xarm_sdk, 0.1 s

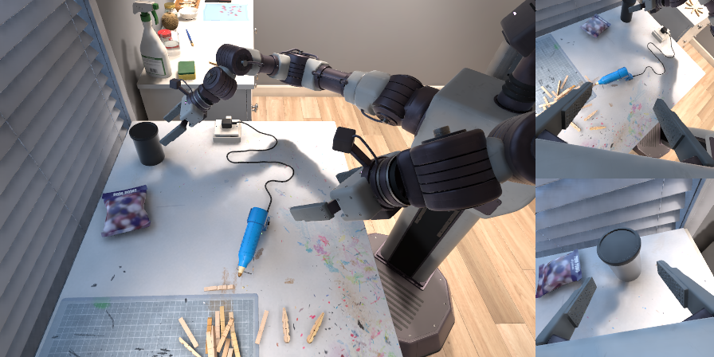R 425 -737 863, 58 -49 -64, -65 -76 0, 104. L 473 -155 1078, -6 -64 -76, -100 9 0, 104. Camera 792 3 1484, -51 -45 -73, -68 73 3
right.set_servo_cartesian([424.7, -736.7, 863.4, -179.9, -49.9, -40.4])
right.set_gripper_position(850)
left.set_servo_cartesian([473.0, -154.9, 1077.6, 180.0, -40.2, -95.1])
left.set_gripper_position(850)

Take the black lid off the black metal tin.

right.set_servo_cartesian([433.9, -743.6, 854.1, -179.9, -49.9, -40.3])
left.set_servo_cartesian([472.7, -155.5, 1077.9, 180.0, -40.2, -95.1])
